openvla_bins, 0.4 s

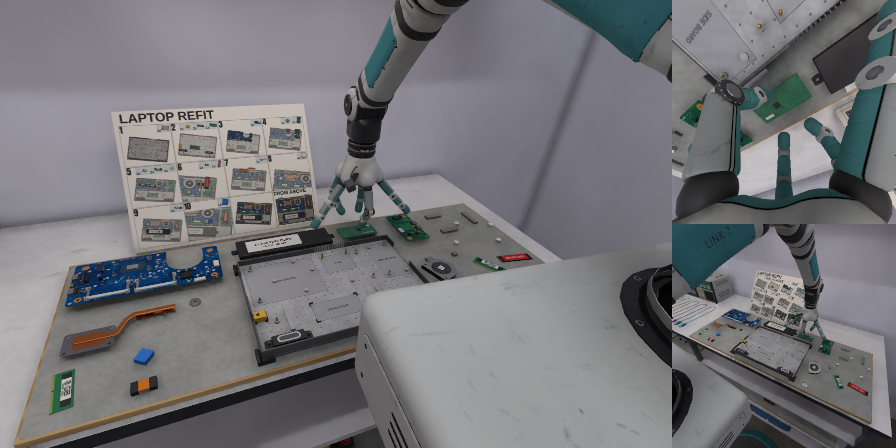R 45 -23 878, -5 85 52, -37 -50 78, 56, tips 0 -36 147, 113 -37 129, 21 29 146, -21 29 147, -113 -37 129. Base. Camera 501, 5 -85 -52

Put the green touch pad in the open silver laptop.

130 138 135 128 128 128 90 128 128 128 128 128 128 128 128 128 128 128 128 128 128 128 128 128 128
